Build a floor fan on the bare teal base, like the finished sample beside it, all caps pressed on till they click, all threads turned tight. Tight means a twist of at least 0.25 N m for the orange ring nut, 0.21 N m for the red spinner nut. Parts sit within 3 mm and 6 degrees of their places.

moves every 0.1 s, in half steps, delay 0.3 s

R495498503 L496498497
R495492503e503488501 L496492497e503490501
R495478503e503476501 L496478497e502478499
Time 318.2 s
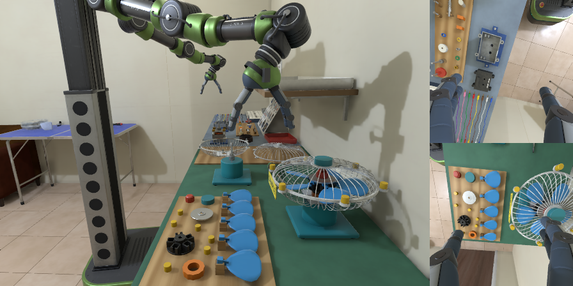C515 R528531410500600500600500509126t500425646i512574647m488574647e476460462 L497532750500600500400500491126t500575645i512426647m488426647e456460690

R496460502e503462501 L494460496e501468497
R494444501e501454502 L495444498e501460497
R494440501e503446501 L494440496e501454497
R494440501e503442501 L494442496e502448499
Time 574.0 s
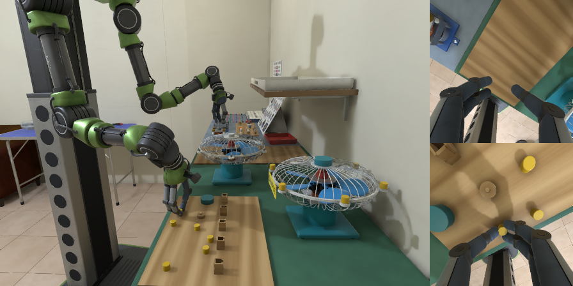C515 R471596426500600500447500415005t500488646i512512647m488508646e388532456 L508557579500600500544500410032t500525645i512476646m488476646e422532574

R503458503500502500500
R510434512500506500500i500491497
R524414522500512500500t500509496
R544398538500520500500i500491496m500494497
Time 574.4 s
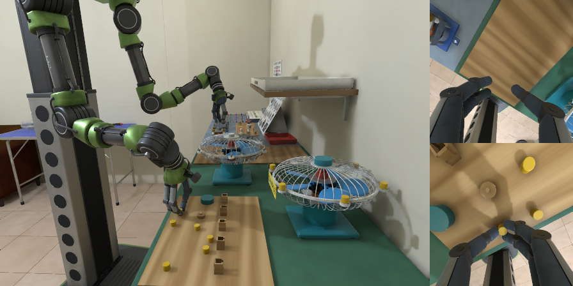C515 R471595426500600500447500415005t500488646i512512647m488508646e388532457 L508557579500600500544500410032t500525645i512476646m488476646e422532574

R562392551500528500500
R576394565500536500500
R585400573500540500500
R591408578501544499500
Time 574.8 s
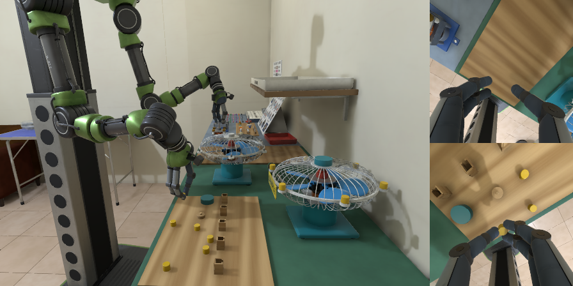C515 R477580431500600500440500420004t500488645i512512647m488508646e390532457 L508557579500600500544500410032t500525645i512476646m488476646e422532574

R595416582501544499500i500490496
R597430584501546499500
R595444582501544499500
R585468573501540499500
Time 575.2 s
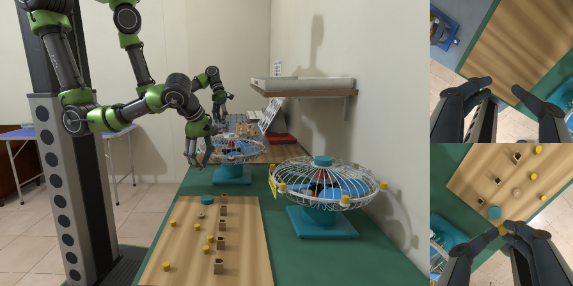C515 R492563443499600499422499437004t500488645i512512647m488508646e400530457 L508557579500600500544500410032t500525645i512476646m488476646e422532574

R570492559500534500500
R548514542500524500500
R528526526499514499500
R510522512500506497500
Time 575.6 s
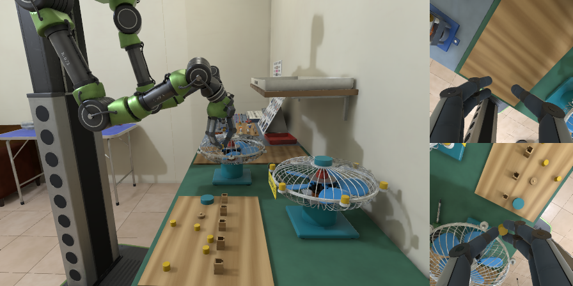C515 R508554457499600500409499459004t500488645i512511647m488508646e412527460 L508557579500600500544500410032t500525645i512476646m488476646e422532574

hold
hold
R499498499
hold
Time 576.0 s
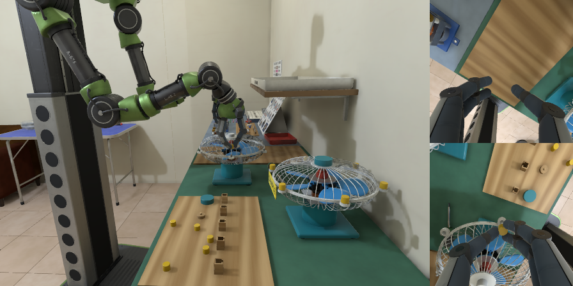C515 R513558462499600499406499467004t500488645i512511647m488508646e414526461 L508557579500600500544500410032t500525645i512476646m488476646e422532574

hold
hold
R497510500497500503500
R497522500494500503500
R499526501494500503500
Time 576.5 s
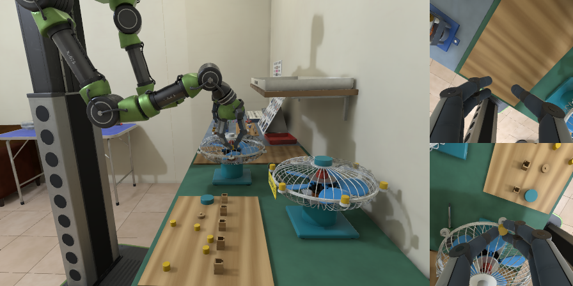C515 R514558462500600500406500467004t500488645i512511647m488508646e414526461 L508557579500600500544500410032t500525645i512476646m488476646e422532574

R497522500
R497516500
R497516500
hold
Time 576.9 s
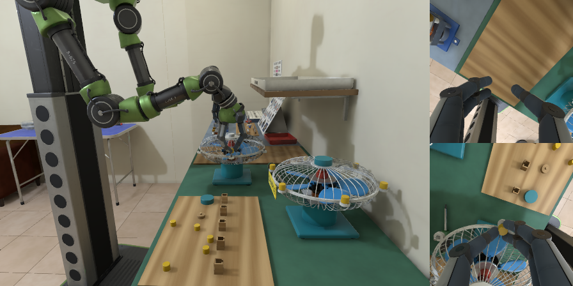C515 R514562462498600497406497467004t500488645i512511647m488508646e414526462 L508557579500600500544500410032t500525645i512476646m488476646e422532574

R497506500
hold
hold
hold
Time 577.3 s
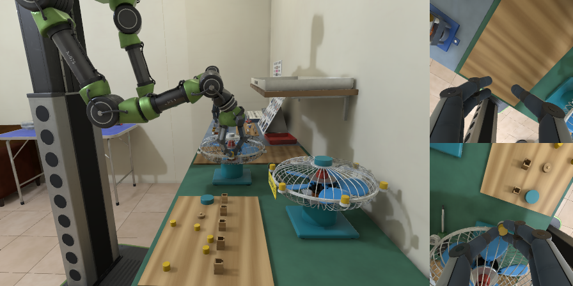C515 R513564462498600497406497467004t500488645i512511647m488508646e413526462 L508557579500600500544500410032t500525645i512476646m488476646e422532574

Rt500505498i500494498m500497499
Rt500499500i500499500m500499500
Rt500499500i500502500m500502500
Rt500498500i500503500m500503500
Rt500497500i500504500m500504500
Rt500496500i500504500m500504500
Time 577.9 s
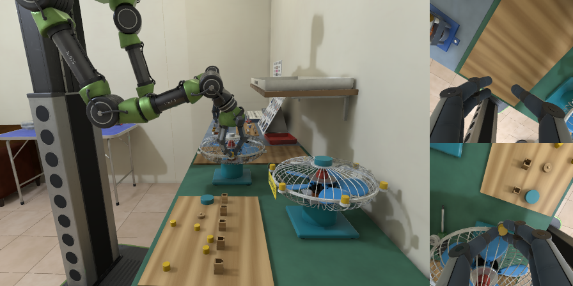C515 R513564462498600497406497467006t500487645i512512647m488508646e413526462 L508557579500600500544500410032t500525645i512476646m488476646e422532574

Rt500498500
Rt500499500i500501500m500504500
hold
hold
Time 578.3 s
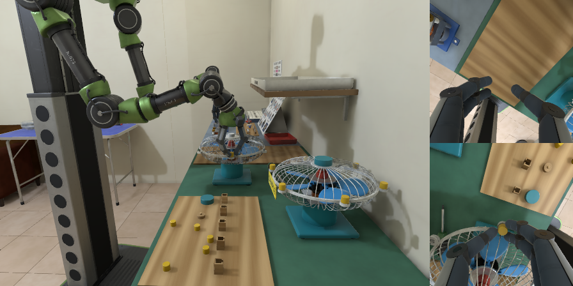C515 R513564462498600497406497467014t500483646i512516647m488512646e413526462 L508557579500600500544500410032t500525645i512476646m488476646e422532574

hold
Rt500499500m500501500
R499488499
R499472499
R496458496499496499500t500497500i500502499m500503500
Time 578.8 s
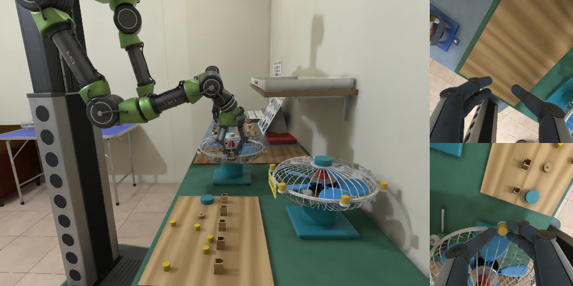C515 R513564462498600497406497467016t500483646i512517647m488516646e413526462 L508557579500600500544500410032t500525645i512476646m488476646e422532574

R493456490497486497500i500502500
R489464479494472495500i500502500
R487476467491456492500
R481490455488440489500
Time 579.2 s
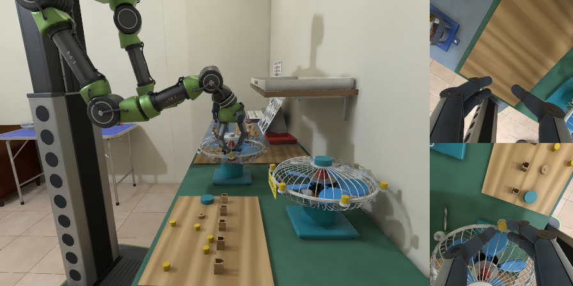C515 R513559462499600496406498465020t500481646i512518647m488518646e414526462 L508557579500600500544500410032t500525645i512476646m488476646e422532574

R478502447484428488500
R474512443481422488500
R474520443477418490500
R474526443476418491500
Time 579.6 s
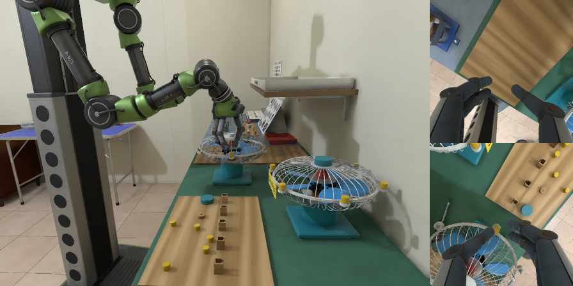C515 R511556455507599490423499437022t500480646i512519647m488519646e411527459 L508557579500600500544500410032t500525645i512476646m488476646e422532574

R474532443471418493500
R474534443469418496500
R474536443467420497500
R475536444466420501500
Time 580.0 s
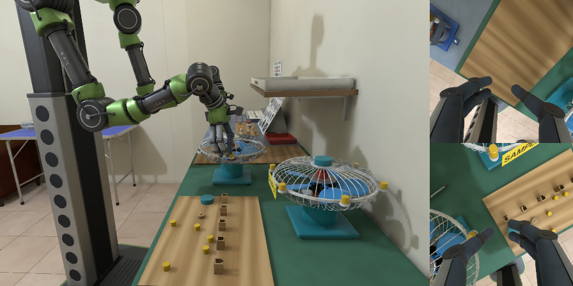C515 R507560444520596482461491408022t500480646i512519647m488519646e408528456 L508557579500600500544500410032t500525645i512476646m488476646e422532574

R472538445463422504500
R472538445462422506500
R471538446461424507500
R471536446458424510500
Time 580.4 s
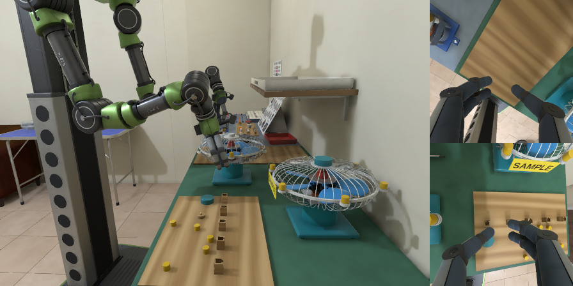C515 R503567434531592475508471404022t500480646i512519647m488519646e406528455 L508557579500600500544500410032t500525645i512476646m488476646e422532574

R470536447458424513500
R470532447457426517500
R468530449457426520500
R467526450457428523500
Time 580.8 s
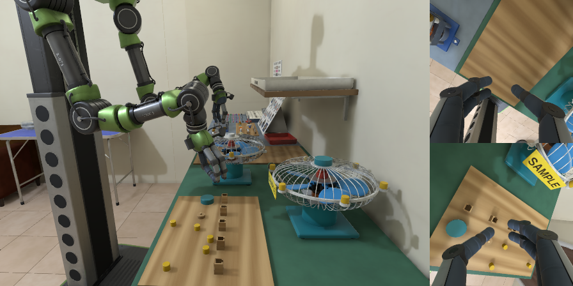C515 R498574424539587469550452428022t500480646i512519647m488519646e404529455 L508557579500600500544500410032t500525645i512476646m488476646e422532574

R465524452459428527500
R464520453459428530500
R464520453460428534500
R464522456463432534500
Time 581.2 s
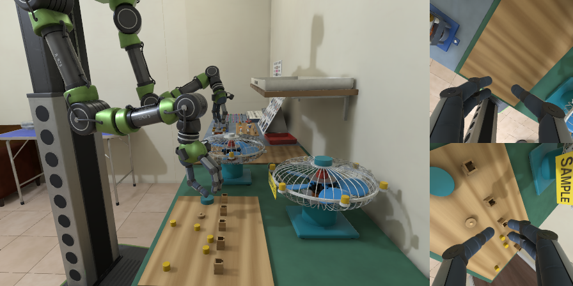C515 R493579415543584466580447471022t500480646i512519647m488519646e401530456 L508557579500600500544500410032t500525645i512476646m488476646e422532574

R466524460467440532500
R472526469473450527500
R479530478481464521500
R485526486488476513500
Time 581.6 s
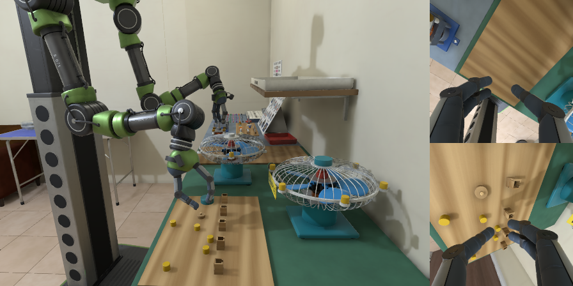C515 R487583407541584465591463517022t500480646i512519647m488519646e398531457 L508557579500600500544500410032t500525645i512476646m488476646e422532574

R493516493
hold
hold
hold
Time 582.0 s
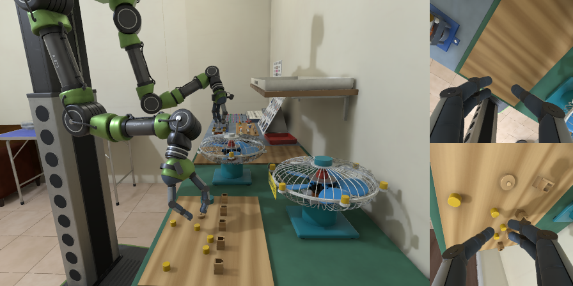C515 R484587404539585464590475536022t500480646i512519647m488519646e396531457 L508557579500600500544500410032t500525645i512476646m488476646e422532574

R499510499
R497522497
R497532497
R496532499
R497528500
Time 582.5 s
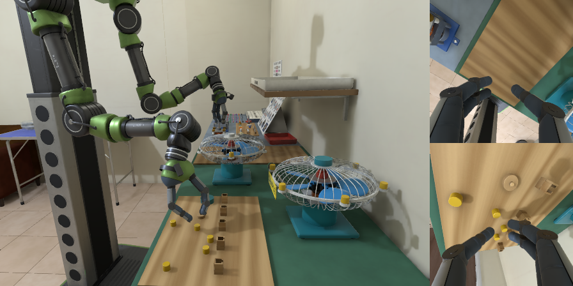C515 R485588404539585464589475537022t500480646i512519647m488519646e397531457 L508557579500600500544500410032t500525645i512476646m488476646e422532574

R497524500
R500516500
hold
hold
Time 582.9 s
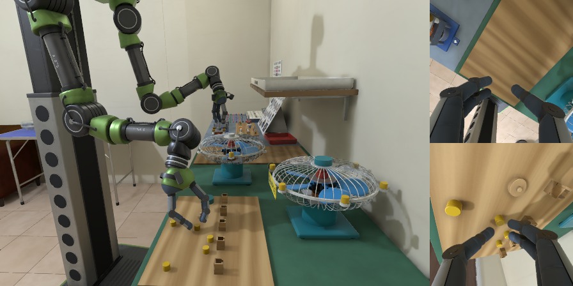C515 R484594404539585464590475537022t500480646i512519647m488519646e397531457 L508557579500600500544500410032t500525645i512476646m488476646e422532574

R497502500500500500500t500504500i500495500m500496500
Rt500505500
Ri500494500m500496500
R500500500t500505500i500494500m500495500
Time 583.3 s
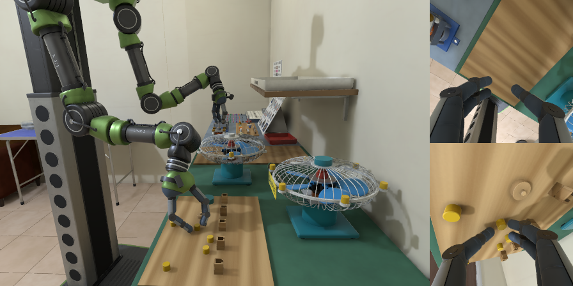C515 R484595403539585464590475537022t500480645i512519647m488519646e397531457 L508557579500600500544500410032t500525645i512476646m488476646e422532574

Rt500505500i500494500
Rt500499500i500499499m500495500
Rt500499500i500500499m500495500
Rm500495500
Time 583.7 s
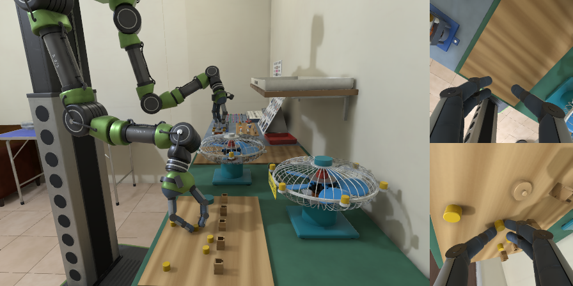C515 R484596403539585464590475537011t500485646i512513647m488513646e397531457 L508557579500600500544500410032t500525645i512476646m488476646e422532574

Rm500495500
Rt500501500m500498500
Rt500504499i500496499m500499499
Rt500508497i500493498m500497498
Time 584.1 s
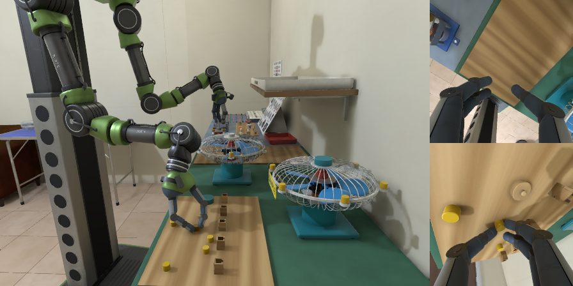C515 R484595404539585464590475537009t500484646i512514647m488508647e397531457 L508557579500600500544500410032t500525645i512476646m488476646e422532574

Rt500510496i500492497m500495497
Rt500505498i500494498m500498499
Rt500501499i500495498m500501500
hold
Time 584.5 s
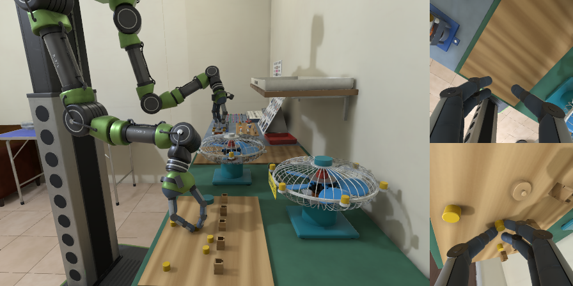C515 R484596403539585464590475537005t500487645i512513647m488505645e397531457 L508557579500600500544500410032t500525645i512476646m488476646e422532574

Rt500501500m500502501
hold
R497496500
R499480501
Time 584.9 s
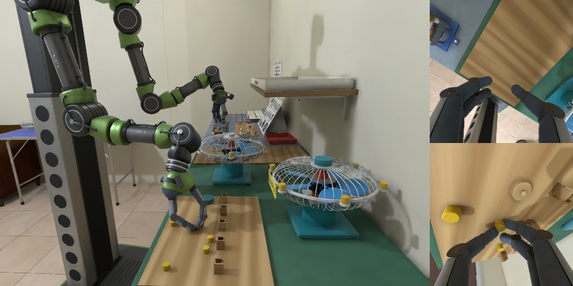C515 R484596403539585464590475537006t500486645i512513647m488505645e397531457 L508557579500600500544500410032t500525645i512476646m488476646e422532574

R502460504
R512438516500496500500t500504499
R527424533500492500500
R549416556500486500500
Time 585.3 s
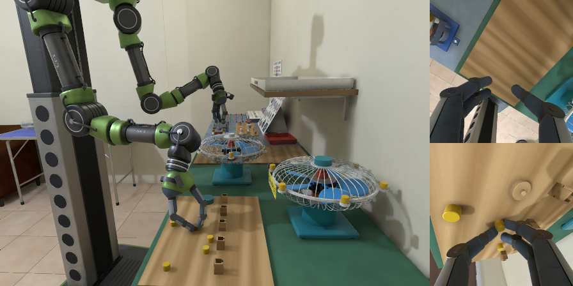C515 R484594404539585464590475537006t500486645i512513646m488505645e397531457 L508557579500600500544500410032t500525645i512476646m488476646e422532574

R568414576500482500500
R580418590500478500500
R586424598500478500500m500499500
R589430604500476500500
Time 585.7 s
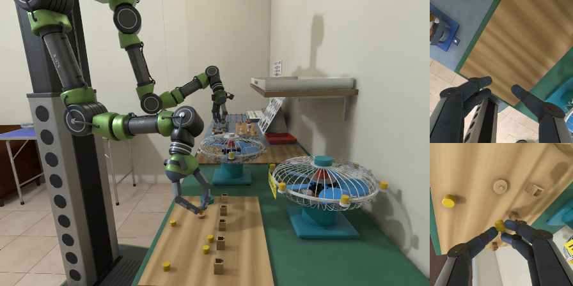C515 R490581410540585466587475541006t500486645i512513646m488505645e400530458 L508557579500600500544500410032t500525645i512476646m488476646e422532574

R591436605500476500500
R591440608499476499500
R592446609499476499500m500501500
R592450612501476499500
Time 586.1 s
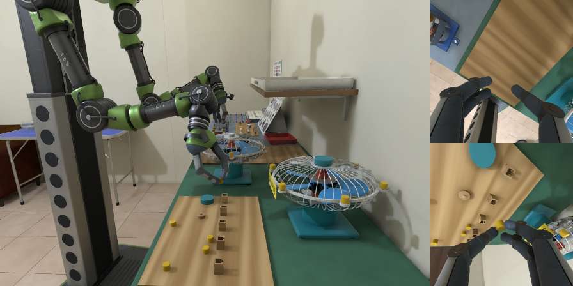C515 R506568428544585471581475553005t500486645i512513646m488505645e411527461 L508557579500600500544500410032t500525645i512476646m488476646e422532574

R592452612501478499500
R591458614501478499500
R588466614500480500500
R581482607501482501500
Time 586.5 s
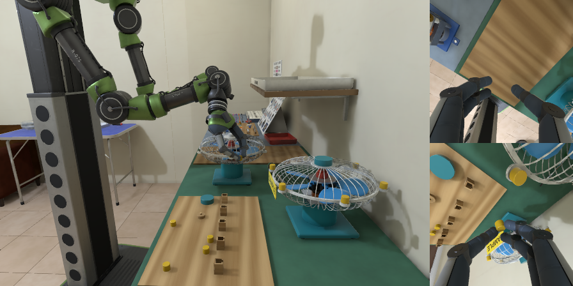C515 R522559447548585477573476564006t500486645i512513646m488505645e424521467 L508557579500600500544500410032t500525645i512476646m488476646e422532574

R569496593503484500500m500499500
R549512567503488500500t500504498i500494498
R531520543501492499500t500505498i500493498m500498499
R514518521t500506498m500498499
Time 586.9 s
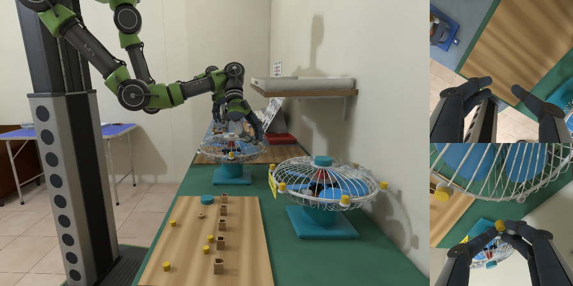C515 R538554467550585483565476572006t500486645i512513647m488505645e437511475 L508557579500600500544500410032t500525645i512476646m488476646e422532574

Rt500503499i500495498m500501500
Rt500502499
R497498497
hold
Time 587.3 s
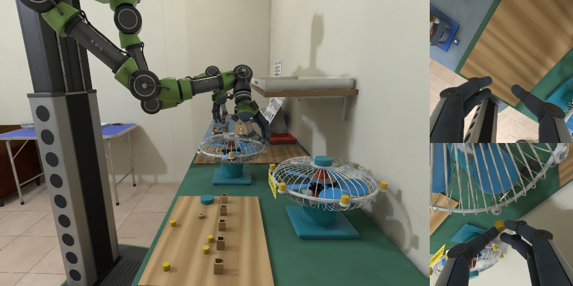C515 R543557475551585486562475575004t500487645i512513647m488504645e441507478 L508557579500600500544500410032t500525645i512476646m488476646e422532574

hold
hold
R497498497
hold
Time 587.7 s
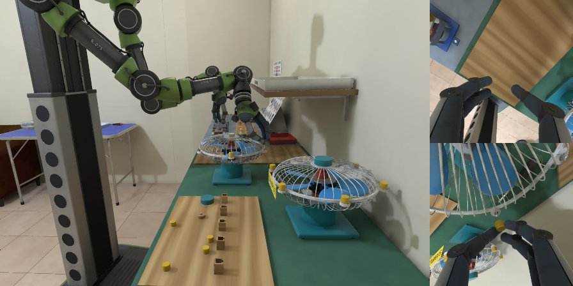C515 R544557475551585486561475575006t500486645i512513646m488505645e441507477 L508557579500600500544500410032t500525645i512476646m488476646e422532574

hold
R497510497500500494500
R497522497498500490500
R497526497497500489500
R499520499
R499516499
R497516500
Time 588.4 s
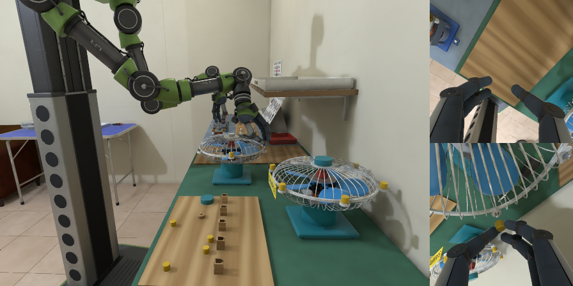C515 R544560475554583486561474575006t500486645i512513646m488505645e439509477 L508557579500600500544500410032t500525645i512476646m488476646e422532574

hold
hold
R497500497
hold
